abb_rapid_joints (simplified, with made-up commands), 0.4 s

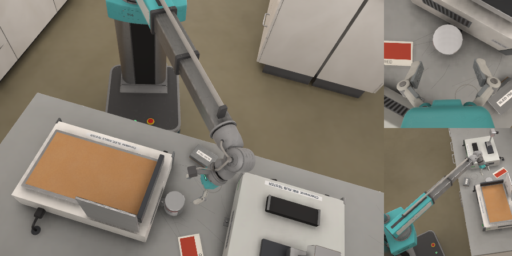R joints -20 196 245 -38 -95 96, 941 197 128, 13 -61 -78, -98 -22 1, 70. Torso joints 682. Camera 1264 95 1010, -52 11 -85, 5 99 10
MoveAbsJ [-20.0,196.4,245.0,-38.0,-94.9,95.7], v10, fine, tool0;
g_MoveTo 69.8;
Set_torso [681.8];

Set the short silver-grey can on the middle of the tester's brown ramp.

MoveAbsJ [-20.2,196.4,245.0,-39.0,-95.1,95.7], v150, fine, tool0;
Set_torso [633.9];
